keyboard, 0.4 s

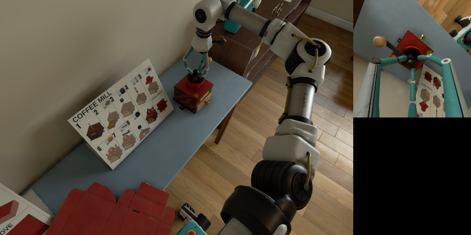R 116 714 692, 0 100 0, -53 0 -85, 36, tips 0 -23 199, 21 12 199, -21 15 199. Base. Camera 919, 2 85 53, 100 -3 0

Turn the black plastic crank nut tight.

> middle -1 0 0 B 0 0 -0.1
